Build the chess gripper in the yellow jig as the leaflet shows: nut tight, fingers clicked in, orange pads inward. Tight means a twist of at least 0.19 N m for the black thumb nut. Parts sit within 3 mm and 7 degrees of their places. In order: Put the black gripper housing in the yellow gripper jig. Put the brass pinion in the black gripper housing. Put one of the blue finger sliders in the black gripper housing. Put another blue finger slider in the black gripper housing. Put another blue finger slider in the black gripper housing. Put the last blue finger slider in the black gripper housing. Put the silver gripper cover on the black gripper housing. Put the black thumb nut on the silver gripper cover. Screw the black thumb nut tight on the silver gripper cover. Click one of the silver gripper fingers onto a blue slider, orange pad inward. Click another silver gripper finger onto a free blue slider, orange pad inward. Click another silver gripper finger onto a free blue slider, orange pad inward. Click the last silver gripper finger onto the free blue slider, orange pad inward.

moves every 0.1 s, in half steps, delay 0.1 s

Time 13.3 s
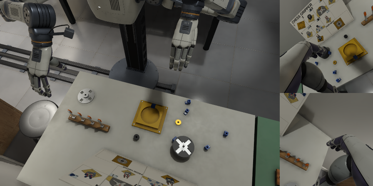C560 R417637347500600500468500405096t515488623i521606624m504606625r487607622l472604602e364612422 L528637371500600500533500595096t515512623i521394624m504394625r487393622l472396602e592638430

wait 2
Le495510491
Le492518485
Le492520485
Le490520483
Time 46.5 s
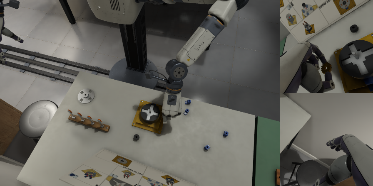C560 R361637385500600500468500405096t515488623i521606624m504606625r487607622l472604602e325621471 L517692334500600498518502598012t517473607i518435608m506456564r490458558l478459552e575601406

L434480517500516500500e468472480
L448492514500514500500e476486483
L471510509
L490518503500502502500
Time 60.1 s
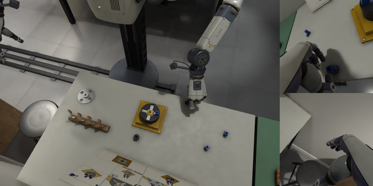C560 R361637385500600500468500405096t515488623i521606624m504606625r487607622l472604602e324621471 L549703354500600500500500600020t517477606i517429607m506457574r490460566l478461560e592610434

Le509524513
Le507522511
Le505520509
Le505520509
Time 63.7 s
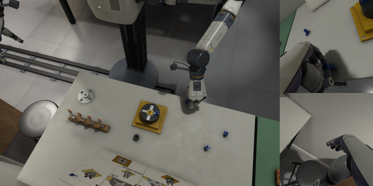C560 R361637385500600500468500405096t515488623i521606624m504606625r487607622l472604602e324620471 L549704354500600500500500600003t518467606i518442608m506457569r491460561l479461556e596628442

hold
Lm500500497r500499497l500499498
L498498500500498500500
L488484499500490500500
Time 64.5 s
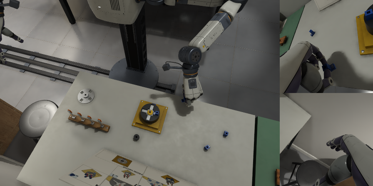C560 R362636385500600500468500405096t515488623i521606624m504606625r487607622l472604602e324620471 L542697353500600500479500598003t518467606i518442608m506456563r490458556l478459551e595629437

L419466485498436500500
Re500502500 L415472485498434500500e424490363
L415478487498434500500e406484367
L415484485500434498500
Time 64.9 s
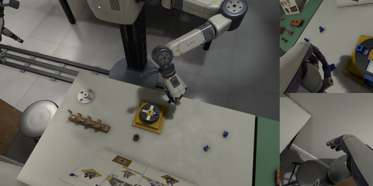C560 R362636385500600500468500405096t515488623i521606624m504606625r487607622l472604602e325621471 L524690350500600497436502577004t518467606i518442608m506455563r490457556l478459551e584628412

L415492487500434498500
L425502488500442498500e395502412
Re500498502 L439510491500452498500e408492436
L462518494500470498500e444492464
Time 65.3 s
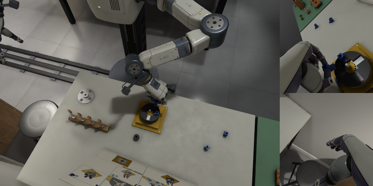C560 R361637385500600500468500405096t515488623i521606624m504606625r487607622l472604602e324620471 L508689347502600497409503542004t518467606i518442608m506455563r490457556l478459551e562627389

L484522496500488500500
L498516500
hold
L500502500500500500500
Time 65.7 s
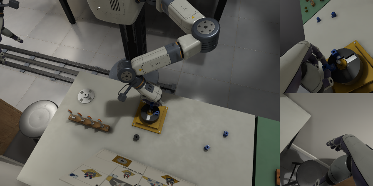C560 R361637385500600500468500405096t515488623i521606624m504606625r487607622l472604602e325621471 L504693346503600497406503533004t518467606i518442608m506455563r490457556l478459551e554627384

hold
hold
L500502500
L502504500
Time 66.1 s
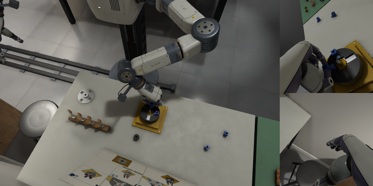C560 R361637385500600500468500405096t515488623i521606624m504606625r487607622l472604602e325621471 L504693346503600497406504533004t518467606i518442608m506455563r490457556l478459551e554627383

L500506500
hold
L500504500
hold
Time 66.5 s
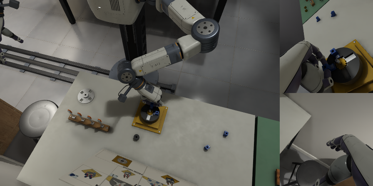C560 R361637385500600500468500405096t515488623i521606624m504606625r487607622l472604602e325621471 L504694346503600497406504533004t518467606i518442608m506455563r490457556l478459551e554628383

L500504500
hold
L500502500
hold
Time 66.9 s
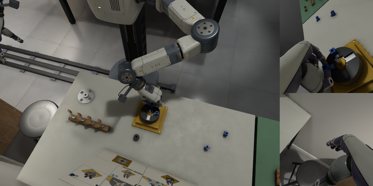C560 R361637385500600500468500405096t515488623i521606624m504606625r487607622l472604602e325621471 L504695346503600497406504533004t518467606i518442608m506455563r490457556l478459551e554628383

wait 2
L500502500
L500506500
L500506500
L500504500t499496498i501508495
hold
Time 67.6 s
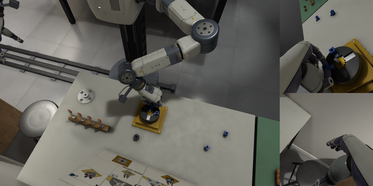C560 R361637385500600500468500405096t515488623i521606624m504606625r487607622l472604602e325621471 L504695346503600497406504533004t518467606i518442608m506455563r490457556l478459551e554628383

L500502500
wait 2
Lt500497499i501506497
L500502500t500499499i500502499
L500500500t500501500i500499500
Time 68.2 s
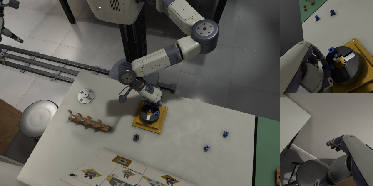C560 R361637385500600500468500405096t515488623i521606624m504606625r487607622l472604602e325621471 L504696346503600497406504533004t517467607i518442608m506455563r490457556l478459551e554629383

L500496500t500503500i500497500
L500486500t500506501i500495500
L506474497t499512500i498486499m500501505r500502504l500500503
L525470489500502500500t499508500i498489500m500502507l500501503
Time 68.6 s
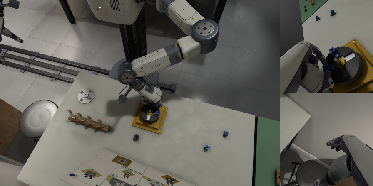C560 R361637385500600500468500405096t515488623i521606624m504606625r487607622l472604602e325621471 L504695346503600497406504533008t517470607i518439608m506455563r490457556l478459551e554628383

L548472481t500504499i499494499m500502507r500502507l501502506
L573480472502504500500m500500506r500500504l500501503e553486534
L588486463502506500500m500500504r500500502l500500503e556484540
L597494460500508500500m500500503r500500502l500500502
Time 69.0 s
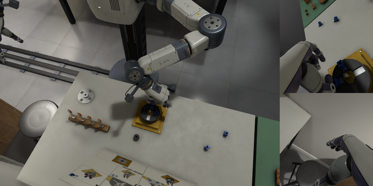C560 R361637385500600500468500405096t515488623i521606624m504606625r487607622l472604602e324620471 L514689343503600498406503534020t517478606i517429607m506457571r490459562l479460556e561626388

L597500462500506502500m500500502
L597502460500506502500r500500502
L599506460500506500500r500500502l501500501
L599508460500506500500e534502536
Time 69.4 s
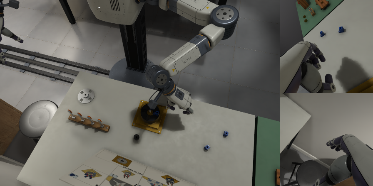C560 R361637385500600500468500405096t515488623i521606624m504606625r487607622l472604602e325621471 L535688334501600499408502539020t517478606i517429607m506457574r490459564l478460558e573625398

L597512462500506500500e529498533
L597516462500506500500r500501501
L595518460500508500500
L595522460500508500500
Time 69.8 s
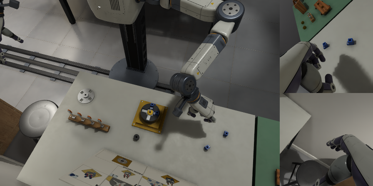C560 R361637385500600500468500405096t515488623i521606624m504606625r487607622l472604602e324620472 L556691326501600499410501543020t517478606i517429607m506457574r490459566l479460559e579626405

L593526462500506502500
L588530463500504502500
L576534468500504500500
L551536477498504500500
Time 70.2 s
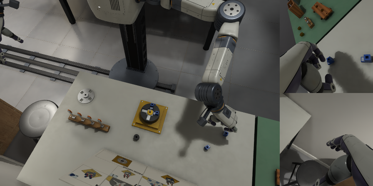C560 R361637385500600500468500405096t515488623i521606624m504606625r487607622l472604602e324620471 L574695319500600500412500547020t517478606i517429607m506457574r490460566l479460559e581628407

L527536489498502500500
L511522495
hold
L498500500
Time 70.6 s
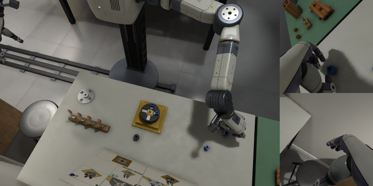C560 R361637385500600500468500405096t515488623i521606624m504606625r487607622l472604602e324620471 L584703315500600500413500549020t517478606i517429607m506457574r490460566l479460559e580630406

hold
hold
hold
L500506500t500495500i500504500
L498514498
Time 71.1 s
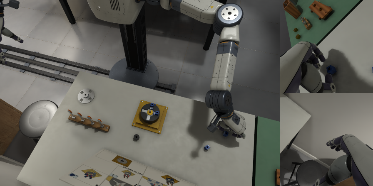C560 R361637385500600500468500405096t515488623i521606624m504606625r487607622l472604602e324620471 L584703315500600500413500549020t517478606i517429607m506457574r490460566l479460559e580630405

L498518498i500504500e495498493
L500518500t500498500i500504500e495496491
L500512500i500504500e496500496
L500510500t500503500i501504500
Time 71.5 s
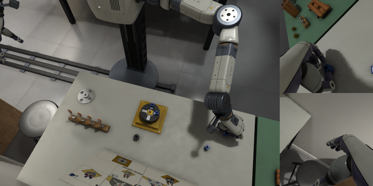C560 R361637385500600500468500405096t515488623i521606624m504606625r487607622l472604602e324620471 L584706314500600500413500549013t517473606i517434607m506457574r490460566l479460559e579630404

Li501505500
hold
Li500504500
Li500504500
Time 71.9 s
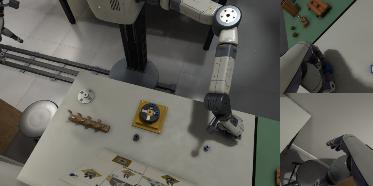C560 R361637385500600500468500405096t515488623i521606624m504606625r487607622l472604602e324620471 L584708314500600500413500549012t517475606i518439607m506457574r490460566l479460559e578630404

Li500504500
Li501505500
L500494500i501505500
L500488500i501505500
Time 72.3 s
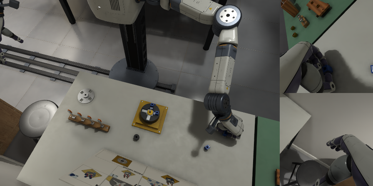C560 R361637385500600500468500405096t515488623i521606624m504606625r487607622l472604602e324620471 L584708314500600500413500549010t517475606i519444608m507457574r490460566l479460559e578630404

L500484500t500498500i500501500
L500484500t500495499i500502498m500500498r500499498l500500499
L500490500t501492498i501504497m500500497r500500497l500500497
L500496500t501493498i501505497m500500497r500500497
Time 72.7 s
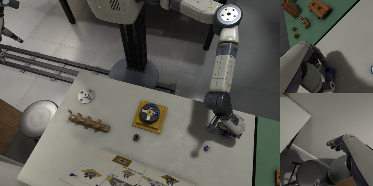C560 R361637385500600500468500405096t515488623i521606624m504606625r487607622l472604602e324620471 L584705314500600500413500549006t517473606i519448607m507457574r490460566l479460559e579630405

Lt500496501i499500502m500500502r500500502l500501502
Lt500497502i499498503
L500498500500502500500t500501501i498486502r500500502l500500502
L498492502500510500500t499511501i497479500l500500501
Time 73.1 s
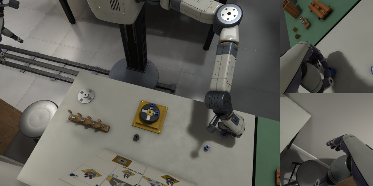C560 R361637385500600500468500405096t515488623i521606624m504606625r487607622l472604602e324620471 L584704314500600500413500549000t518467605i520450607m507457573r490460565l479461558e579629405

L496486504500516500500t499510501i498482500
L496492504500516500500t499508501
L498504504500512500500t500503500
Lt500501499
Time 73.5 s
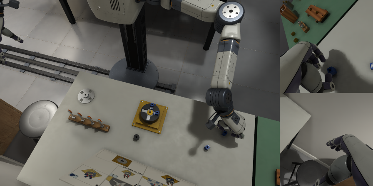C560 R361637385500600500468500405096t515488623i521606624m504606625r487607622l472604602e324620471 L583702315500600500418500557018t517476607i517429608m507457574r490460566l479461560e581629407

hold
L498500500
hold
Lt500495500i500505500
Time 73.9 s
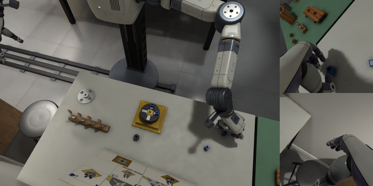C560 R361637385500600500468500405096t515488623i521606624m504606625r487607622l472604602e324620471 L583703315500600500419500559019t517477606i517429608m507457574r490460566l479461560e581629408

L500506500
L500514500t501496500i501505500
L500518500500502500500i501505500
L498516500i501505500
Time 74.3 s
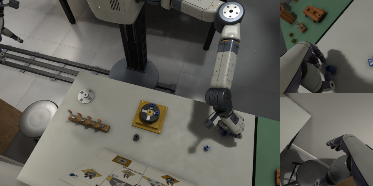C560 R361637385500600500468500405096t515488623i521606624m504606625r487607622l472604602e324620471 L583704315500600500419500559013t517472606i517434608m507457574r490460566l479461560e581629408

L500514500t500498500i500505500
L500510500t500497500i500505500
Lt500496500i501505500
Lt500496500i501505500
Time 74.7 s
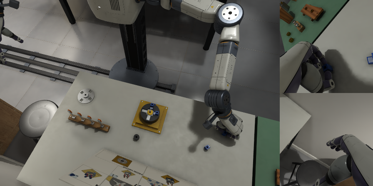C560 R361637385500600500468500405096t515488623i521606624m504606625r487607622l472604602e324620471 L583707315500600500420500560007t518470606i518440608m507457574r490460566l479461560e581630407

L500500500t500496500i501505500
Lt500500499i500502499l500500499
Lt500498498i500504497m500500498r500499498l500499498
Lt501495497i501506496m500500497r500500497l501500497
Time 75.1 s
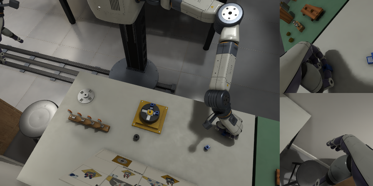C560 R361637385500600500468500405096t515488623i521606624m504606625r487607622l472604602e324620471 L583707315500600500420500560004t517468607i519443609m507457574r490460566l479461560e581630407

L500496500m500500497l501499497
L500488500t500494497i501507496m500500497r500500497
L500484500m500500497r500500497l501500498
L500482500m500500497l500500498
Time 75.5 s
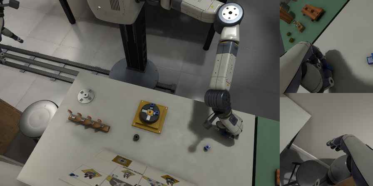C560 R361637385500600500468500405096t515488623i521606624m504606625r487607622l472604602e324620471 L583706315500600500420500560003t518467606i518443608m507456571r491460563l479460556e581630407

L500488500m500500497r500500497l500500498
hold
Lm500500497r499500497l500499498
hold
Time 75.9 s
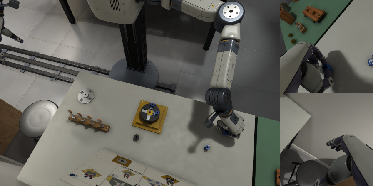C560 R361637385500600500468500405096t515488623i521606624m504606625r487607622l472604602e324620471 L583704315500600500420500560003t518467606i518442608m507456567r490460559l479460553e581630408

L498498500m500500497r500499498l500499498
L484484502500498500500
L465466506500496500500
L438458513500494498500m500499499r499499499l500499499
L413460519500490498500
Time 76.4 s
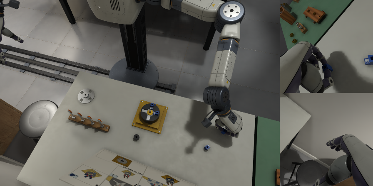C560 R361637385500600500468500405096t515488623i521606624m504606625r487607622l472604602e324620471 L579700316500600500419500559003t518467606i518442608m507456564r491459557l478459552e582629408

Re500502500 L397464519500490500500e482484476
L391470518500490500500r500498499
L391474520500488498500
L393478523500488498500
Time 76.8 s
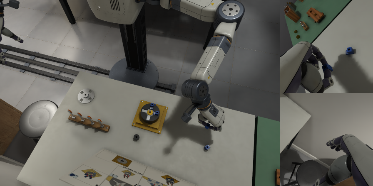C560 R361637385500600500468500405096t515488623i521606624m504606625r487607622l472604602e324620471 L559692320501600499415501553003t518467606i518442608m507455563r490458556l478458551e578626404

L391482522500488500500
L389486522502488500500e449488452
L387488522502490500500e441488449
L387490522500490498500e433490448
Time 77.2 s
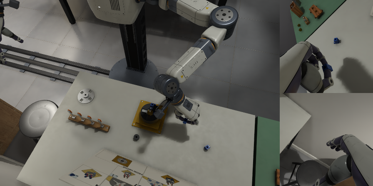C560 R361637385500600500468500405096t515488623i521606624m504606625r487607622l472604602e324620471 L536688324502600499411502545003t518467606i518442608m507455563r490457555l478458551e570625395

L389496522500488498500
L391500520500488500500
L404510518502490500500
L420518515502492500500
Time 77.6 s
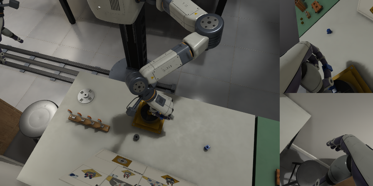C560 R361637385500600500468500405096t515488623i521606624m504606625r487607622l472604602e324620471 L514687328503600498408503538003t518467606i518442608m507455563r490457555l478458551e554624384

L451526511e458506481
L477528506500498500500e475506489
L494518501
hold
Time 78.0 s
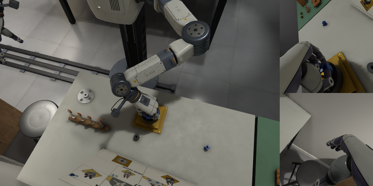C560 R361637385500600500468500405096t515488623i521606624m504606625r487607622l472604602e324621471 L499692331503600499406504533003t518467606i518442608m507455563r490457555l478458551e544626379

hold
hold
L500502500
L502504500500500498500
L502506500
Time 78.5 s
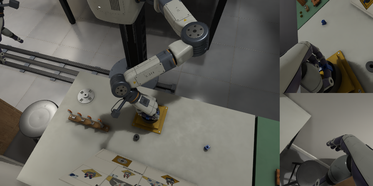C560 R361637385500600500468500405096t515488623i521606624m504606625r487607622l472604602e324620471 L499693331503600499406503533003t518467606i518442608m507455563r490457555l478458551e544627379

L500504500
L500504500
L500504500500498500500
hold
